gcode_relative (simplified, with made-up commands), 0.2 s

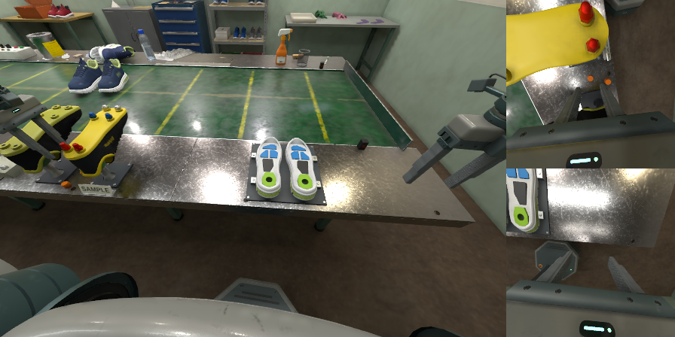R 441 -391 207, 0 0 -100, 0 -100 0, 88. L 462 750 139, -1 0 -100, -100 2 1, 47. Base. Head 8 49. Camera 130 12 544, 64 9 -76, 14 -99 0

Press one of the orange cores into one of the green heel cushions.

T2 G91 G1 X0.0 Y0.5 Z-36.1
